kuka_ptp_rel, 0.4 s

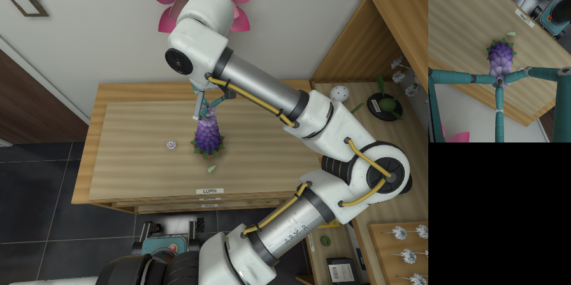R joints 132 58 -93 118 117 -103 -33, 505 -256 1071, 4 0 -100, -10 100 0, 16, tips 0 -15 166, 13 7 168, -12 7 168. Torso joints 244. Base. Camera 169 -247 1587, 40 -4 -91, -5 -100 2

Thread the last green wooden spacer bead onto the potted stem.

PTP_REL {A1 4.34, A2 6.28, A3 -0.30, A4 0.27, A5 1.86, A6 -4.76, A7 -2.67}
GRIP(25.5)
SET_thumb({thumb_x 0.0, thumb_y -3.4, thumb_z 1.0})
SET_index({index_x 2.8, index_y 2.0, index_z 0.2})
SET_middle({middle_x -3.3, middle_y 2.3, middle_z 0.1})
SET_torso({t1 -1.4})
